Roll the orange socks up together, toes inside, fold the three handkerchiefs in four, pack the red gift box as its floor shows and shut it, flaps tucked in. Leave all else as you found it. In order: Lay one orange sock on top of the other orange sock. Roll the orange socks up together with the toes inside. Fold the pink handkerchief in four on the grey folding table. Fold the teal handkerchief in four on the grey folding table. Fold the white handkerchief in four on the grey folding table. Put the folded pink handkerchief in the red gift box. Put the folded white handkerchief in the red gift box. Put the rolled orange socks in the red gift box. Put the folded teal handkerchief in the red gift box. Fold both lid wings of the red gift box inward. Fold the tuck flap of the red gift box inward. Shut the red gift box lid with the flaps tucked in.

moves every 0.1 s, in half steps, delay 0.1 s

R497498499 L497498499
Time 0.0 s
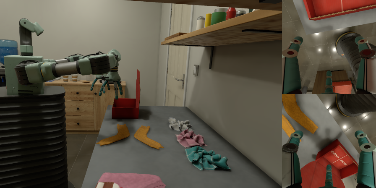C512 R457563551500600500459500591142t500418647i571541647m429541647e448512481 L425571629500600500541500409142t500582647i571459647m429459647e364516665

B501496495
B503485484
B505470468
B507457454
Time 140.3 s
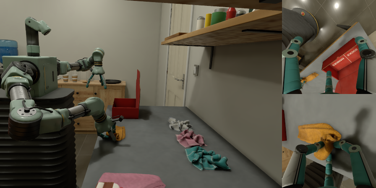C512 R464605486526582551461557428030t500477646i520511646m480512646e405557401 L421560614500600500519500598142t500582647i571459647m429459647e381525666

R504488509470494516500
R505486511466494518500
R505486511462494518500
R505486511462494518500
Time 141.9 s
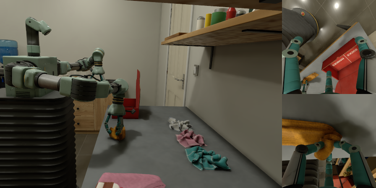C512 R468600491492597479471478407030t500477646i520512647m480512646e442534440 L421560614500600500519500598142t500582647i571459647m429459647e381525666

R507496514461484505500
R507496514461484505500
R507496514461484503500
R507498514461486503500
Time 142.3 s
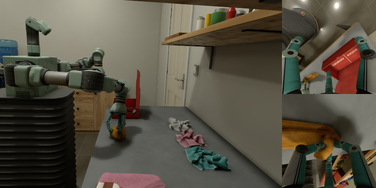C512 R469600493491590458480457412030t500477646i520512647m480512646e447528455 L421560614500600500519500598142t500582647i571459647m429459647e381525666

R505498515461486505500e507490605
R505498515461486505500e504498607
R505498515463486506500
R504498514467488505500
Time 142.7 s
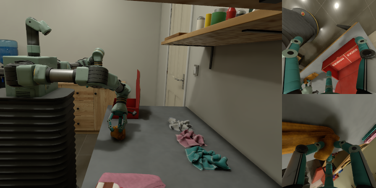C512 R470600495492579440488439421030t500477646i520512647m480512646e448526471 L421560614500600500519500598142t500582647i571459647m429459647e381525666

R503498512473490504500
R502498508479492503500
R500498504486496502500
hold
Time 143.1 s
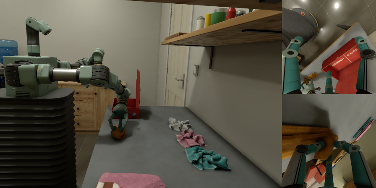C512 R471599497494568427494427432030t500477646i520512647m480512646e448526483 L421560614500600500519500598142t500582647i571459647m429459647e381525666

hold
hold
hold
hold
R497498499503498501500t500495500i504502500m496502500
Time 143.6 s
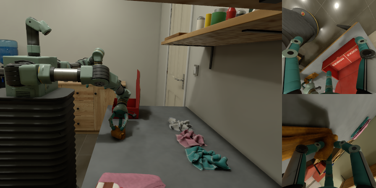C512 R471599497494566425495425435030t500477646i520512647m480512646e447526486 L421560614500600500519500598142t500582647i571459647m429459647e381525666

R498496501504498500500
R499496503509496500500
R498494505511496499500
R496496506513494500500
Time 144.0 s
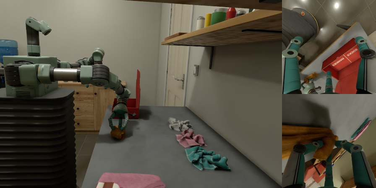C512 R471599498495568426496426432039t500472646i523514647m476514646e448526485 L421560614500600500519500598142t500582647i571459647m429459647e381525666

R497496508515494499500
R498496510517496499500
R499496512519498498500
R499496512519500498500
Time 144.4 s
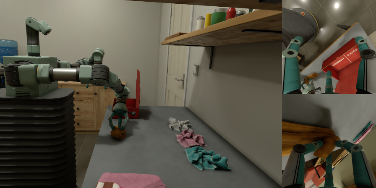C512 R471599499497573432498432427039t500472646i524514647m476514647e448525481 L421560614500600500519500598142t500582647i571459647m429459647e381525666

R497496512520500500500
R497496512520500500500
R498496514520500500500
R499498516520500500500
